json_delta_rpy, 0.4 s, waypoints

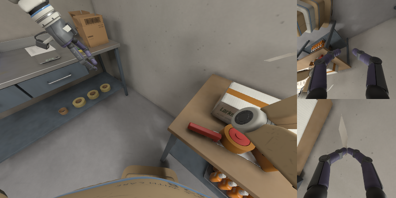R 457 -487 325, 88 -31 -36, 44 22 87, 0, tips 0 -6 145, 0 7 146. L 453 248 251, 14 -35 -93, 92 39 0, 29, tips 0 23 146, 0 -22 147. Base. Head 4 48. Camera 105 5 454, 66 5 -75, 7 -100 0

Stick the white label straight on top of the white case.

{"right": {"position": {"x": 32.4, "y": 42.6, "z": 70.3}, "rotation": {"roll": -2.4, "pitch": -5.2, "yaw": 2.8}, "thumb": {"thumb_x": 0.0, "thumb_y": 9.0, "thumb_z": -4.1}, "index": {"index_x": 0.0, "index_y": -14.2, "index_z": -7.1}}, "left": {"position": {"x": 0.1, "y": 0.4, "z": -0.3}, "thumb": {"thumb_x": 0.0, "thumb_y": 0.2, "thumb_z": 0.1}, "index": {"index_x": 0.0, "index_y": -0.3, "index_z": 0.1}}}
